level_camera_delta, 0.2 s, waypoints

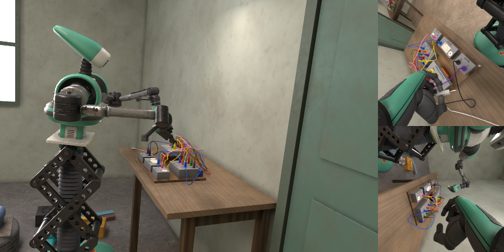R -55 284 1293, 53 68 51, -61 -11 79, 10, tips 17 30 106, 17 65 108, 6 43 74, -10 40 66, -21 39 60. L -169 329 1888, 8 90 43, -40 -37 84, 0, tips 17 -35 106, 22 -56 108, 6 -46 62, -10 -43 56, -22 -42 51. Base. Camera 545, 2 16 99, 100 -9 0

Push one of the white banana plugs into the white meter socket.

R500500500500500500501t500499500i500500499m500500500r500500499l500500500 L539493455511513470499t503483490i500515490m500500500r500499500l500500500 B500500500
